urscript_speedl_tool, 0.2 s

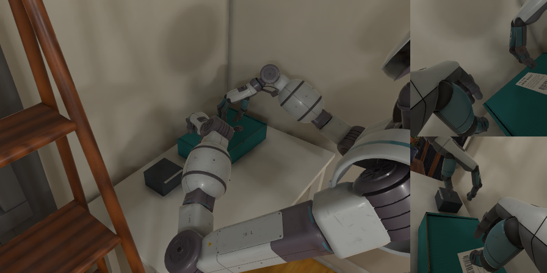R 98 817 1268, -26 97 -3, -95 -26 -17, 26, tips 21 35 153, 30 81 154, 5 82 154. L -41 815 1139, -19 90 38, 44 43 -79, 40, tips 21 -28 153, 30 -88 155, 6 -89 155. Base. Camera 999, -1 58 81, 100 1 0

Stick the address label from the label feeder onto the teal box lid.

speedl(in_tool([0.019, -0.027, -0.047, 0.01, -0.05, 0.17]), a=5) # right
rq_move(182) # right
set_thumb([0.002, -0.011, 0.000]) # right
set_index([0.000, 0.014, 0.000]) # right
set_middle([0.000, 0.007, 0.000]) # right
speedl(in_tool([-0.009, 0.053, -0.054, 0.04, 0.01, -0.01]), a=5) # left
rq_move(158) # left
set_thumb([0.000, 0.007, 0.000]) # left
set_index([0.000, -0.003, 0.000]) # left
set_middle([0.000, -0.003, 0.000]) # left
set_base([0.000, 0.000, 0.00])
